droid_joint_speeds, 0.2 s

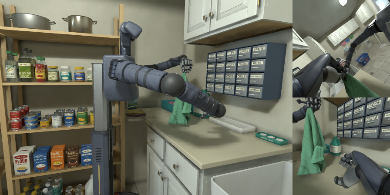R joints 78 40 -105 78 0 43 110, 546 -46 1048, -31 69 -65, 58 69 45, 43, tips 15 18 125, 21 76 125, 4 76 125, -12 76 122, -27 78 110. L joints 102 67 -85 107 155 -57 -58, 441 140 1312, 1 -56 -83, -2 83 -56, 0, tips 14 -40 125, 21 -51 126, 4 -50 125, -13 -47 122, -28 -49 109. Torso joints 807. Base. Camera 288 -1078 1286, -9 99 -13, 100 10 1

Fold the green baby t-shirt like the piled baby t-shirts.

[0.14, -0.14, -0.15, -0.20, 0.04, 0.21, 0.41, 0.56, 0.000, 0.000, 0.000, 0.000, 0.000, 0.000, 0.000, 0.000, 0.000, 0.000, 0.000, 0.000, 0.000, 0.000, 0.000, -0.35, -0.19, 0.43, -0.20, 0.03, -0.44, -0.13, 1.00, 0.000, 0.000, 0.000, 0.000, 0.000, 0.000, 0.000, 0.000, 0.000, 0.000, 0.000, 0.000, 0.000, 0.000, 0.000, -0.001, 0.000, 0.000, 0.00]
